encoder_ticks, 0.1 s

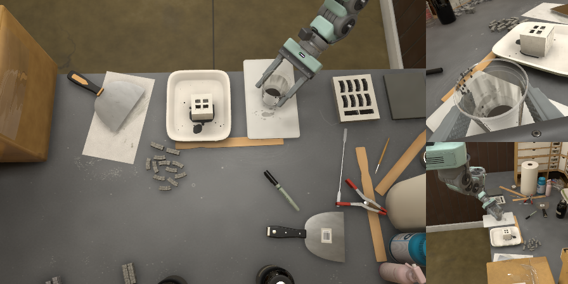R joints -51 26 -22 -10 -38 -33 -20, 351 332 57, 60 -63 -50, -72 -69 0, 68. Torso joints 524. Camera 746 178 981, -27 -1 -96, 1 100 -1
1468,2341,1794,1938,1613,1674,1823,68,524

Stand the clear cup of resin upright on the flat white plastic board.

1468,2340,1795,1938,1610,1674,1824,84,524
